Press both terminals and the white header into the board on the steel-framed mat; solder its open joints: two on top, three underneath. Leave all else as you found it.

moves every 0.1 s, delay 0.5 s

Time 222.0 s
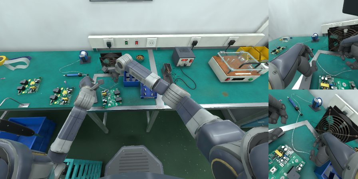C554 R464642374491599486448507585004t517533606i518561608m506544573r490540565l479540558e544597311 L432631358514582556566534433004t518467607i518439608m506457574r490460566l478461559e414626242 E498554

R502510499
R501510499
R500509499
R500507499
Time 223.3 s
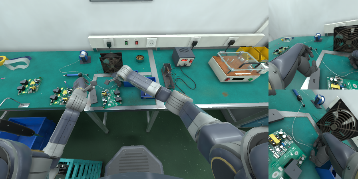C554 R467651374500600501446499584004t517533606i518560607m506543574r490540566l479539560e547603307 L427631357514582555565534433004t518467607i518439608m506457574r490460566l478461559e412624240 E498554

Rt500502500i501495500
Rt500504500i501495500
hold
Rt500504500i500496500
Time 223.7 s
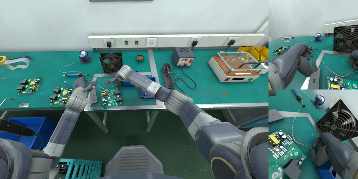C554 R467651374499600501446499584000t517537606i518557608m506543574r490540566l479539560e547602307 L427631357514582555566534433004t518467607i518439608m506457574r490460566l478461559e412624240 E498554

Rt500504499i500495499
Rt500505499
hold
Rt501505500i501495499
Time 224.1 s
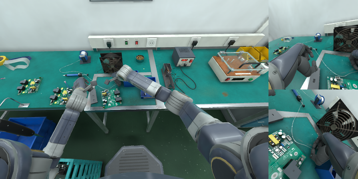C554 R467651374499600501446499584000t517539607i519554608m506543574r490540566l479539560e547602307 L427631357514582555566534433004t518467607i518439608m506457574r490460566l478461559e412624240 E498554

hold
Rt500504499
Rt500502498i500498498
Rt501505497i501495497m500500498r500500498l500500499
Rt501506496m500500497r500500497l500500497
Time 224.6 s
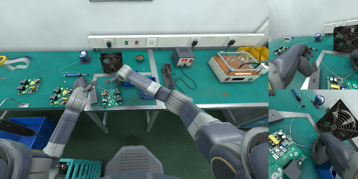C554 R467651374499600501446499584000t517543608i519553609m506543574r490540566l479539560e547602308 L427631357514582555565534433004t518467607i518439608m506457574r490460566l478461559e412624240 E498554

Rm500500497
Rm500500497r500500497l500500497
Rm500500497r500500497
Rm500500497l500500498
Rm500500497r500500497l500501498
Rm500500497l500501498
Rm500500497r499501498l500501498
Rm500501498l500501498
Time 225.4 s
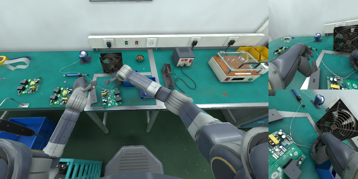C554 R467651374499600501446499584000t518544607i520553608m506543570r491540563l479540556e547602308 L427631357514582555565534433004t518467607i518439608m506457574r490460566l478461559e412624240 E498554

Rr500501499
Rm500501499r500501499
hold
Rr500501499
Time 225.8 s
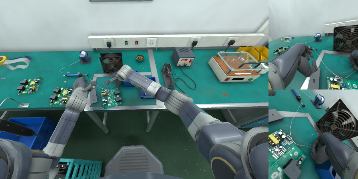C554 R467651374499600501446499584000t518544607i520553608m506543567r491540560l479540554e547602308 L427631357514582555565534433004t518467607i518439608m506457574r490460566l478461559e412624240 E498554

Rr500501499
R501500497
R501497497
R501493498
R501490499
R501490499
R501491500
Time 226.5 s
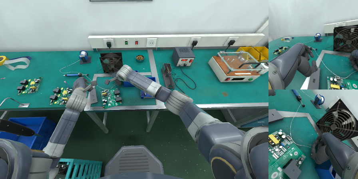C554 R467651374500600501446499584000t518544607i520553608m506545564r490542557l478541552e547602307 L427631357514582555566534433004t518467607i518439608m506457574r490460566l478461559e412624240 E498554

R501494500
hold
hold
hold
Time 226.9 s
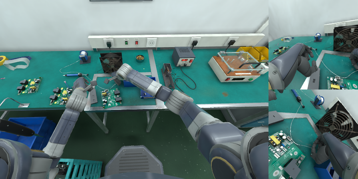C554 R467648373500600500446500584000t518543607i520553608m506545564r490542557l478541552e548602308 L427631356514582555566534433004t518467607i518439608m506457574r490460566l478461559e412624240 E498554

hold
hold
Rt501503498i500496498m500500501
Rm500499502r500500502l500499502
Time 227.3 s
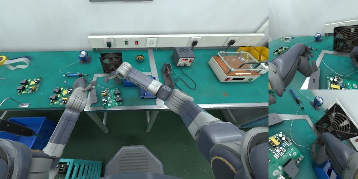C554 R467647373500600500446500584000t517544607i520553608m506545564r490542557l478541552e548601308 L427631356514582555565534433004t518467607i518439608m506457574r490460566l478461559e412624240 E498554

Rm500499503
Rt501503498r500499502
Ri501497498m500500502r500499502l501500501
Rt501502498l501500501
hold
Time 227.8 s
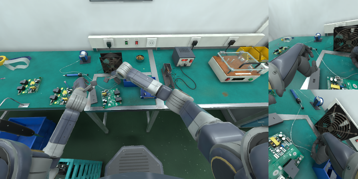C554 R467647373500600500446500584000t517543607i519553609m506544565r490542558l478541552e548601308 L427631356514582555566534433004t518467607i518439608m506457574r490460566l478461559e412624240 E498554

R501500498500500499500t500502498i500498498m500500501
R502501496501500498500t500497499i500503499m500500503r500500502l500500502
R503501495502499498500t500492500i499507500m500500505r500500503l500500503e503499501
R504501495502499498500t501490501i499508501m500500505r500501503
R503501497501499498500t500493500r500500502
